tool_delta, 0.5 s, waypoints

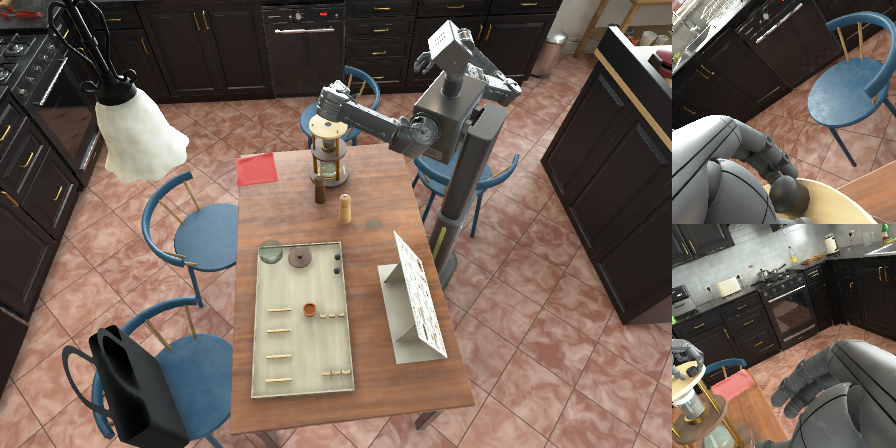R 379 1069 1621, -53 50 -68, -79 0 62, 27, tips 13 20 105, 18 59 106, 3 59 106, -11 60 102, -23 61 92. L -9 1170 1449, 1 100 -2, 33 -2 -94, 29, tips 12 -19 104, 20 -60 105, 5 -60 105, -8 -34 50, -18 -35 45. Base. Camera 1516, 0 81 58, 100 0 0

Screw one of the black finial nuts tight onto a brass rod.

R501500501500500500500t500500500r500499500l500500500 L498498498502502366501t500500500i500500500m500500500r500500503l500502502 B500500500
